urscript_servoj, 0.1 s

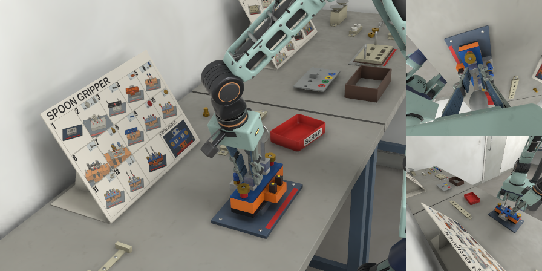R joints -19 24 7 109 -21 62 139, 427 100 111, -7 -33 -94, 98 -18 0, 23. Torso joints 292. Base. Camera 122 1139 814, 32 -82 -48, -94 -32 -8
servoj([-0.3293, 0.4108, 0.1298, 1.8949, -0.3715, 1.0862, 2.4245])
rq_move(212)
set_torso([0.292])
set_base([0.000, 0.000, 0.0000])

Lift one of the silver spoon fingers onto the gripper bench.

servoj([-0.3298, 0.4045, 0.1303, 1.8873, -0.3695, 1.1003, 2.4205])
rq_move(228)
